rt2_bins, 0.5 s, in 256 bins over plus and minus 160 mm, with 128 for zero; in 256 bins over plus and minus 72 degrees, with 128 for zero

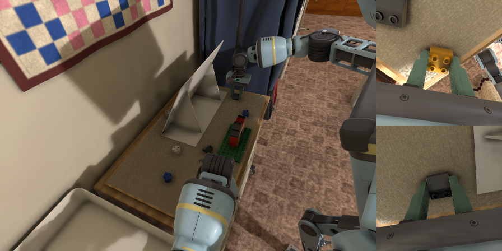R 645 -300 31, 0 0 -100, 97 25 0, 31. L 382 248 31, 0 0 -100, -65 -76 0, 31. Base. Camera 224 495 668, 51 -51 -69, -75 -66 -7

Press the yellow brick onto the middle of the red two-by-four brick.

0 128 128 128 128 128 128 254 132 116 137 128 128 125 252 128 128 128
